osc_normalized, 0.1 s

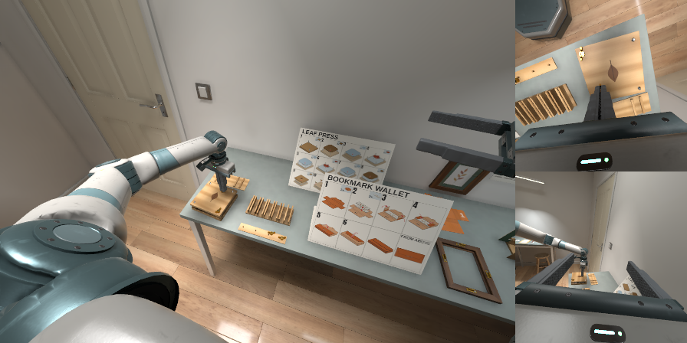R 659 -59 574, 11 99 -10, 99 -11 0, 128. L 583 524 99, 0 -1 -100, -3 100 -1, 2. Base. Camera 126 46 832, 60 39 -70, 54 -84 0

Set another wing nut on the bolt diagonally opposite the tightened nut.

[0.000, 0.000, 0.000, 0.000, 0.000, 0.000, -1.00, 0.020, 0.102, 0.007, -0.004, -0.005, 0.115, 1.00, 0.000, 0.000, 0.000]
